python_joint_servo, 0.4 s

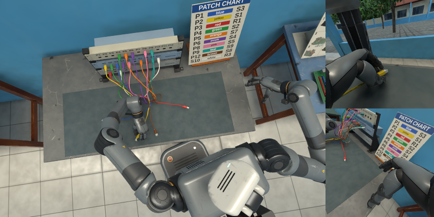R joints -52 50 53 138 97 -70 -3, 309 -419 223, -7 29 -95, 98 18 -2, 96, tips 17 -13 122, 29 106 123, 6 107 125, -18 107 121. L joints 78 41 -125 67 -49 92 48, 375 248 21, -32 42 -85, 94 28 -21, 20, tips 17 -28 124, 25 -65 125, 6 -65 125, -13 -40 67. Torso joints 677. Base. Camera 231 141 1196, 20 -8 -98, -40 -92 0
right.servo_j([-0.913, 0.875, 0.923, 2.413, 1.691, -1.221, -0.060])
right.gripper.move(0.096)
right.move_thumb(0.017, -0.013, 0.122)
right.move_index(0.029, 0.106, 0.123)
right.move_middle(0.006, 0.107, 0.125)
right.move_ring(-0.018, 0.107, 0.121)
left.servo_j([1.354, 0.707, -2.190, 1.175, -0.857, 1.613, 0.832])
left.gripper.move(0.020)
left.move_thumb(0.017, -0.028, 0.124)
left.move_index(0.025, -0.065, 0.125)
left.move_middle(0.006, -0.065, 0.125)
left.move_ring(-0.013, -0.040, 0.067)
torso.move(0.677)
base.move(0.000, 0.000, 0.000)

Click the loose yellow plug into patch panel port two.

right.move_index(0.029, 0.106, 0.124)
left.servo_j([1.353, 0.709, -2.190, 1.179, -0.859, 1.610, 0.834])
left.gripper.move(0.016)
left.move_thumb(0.016, -0.031, 0.124)
left.move_index(0.025, -0.061, 0.125)
left.move_middle(0.006, -0.062, 0.125)
